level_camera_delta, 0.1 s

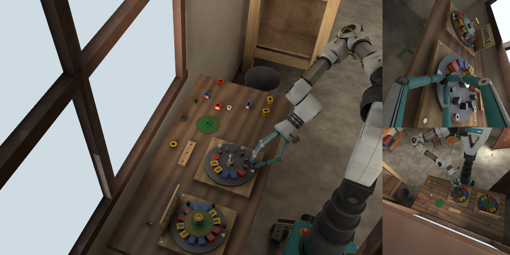R 236 1333 927, -68 58 -45, -72 -41 57, 13, tips 0 -14 199, 8 4 199, -12 8 199. Base. Camera 1386, 0 77 64, 100 0 0

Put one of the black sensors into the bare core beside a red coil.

R499490500502504489512t500496500i508505500m496501500 B500500500
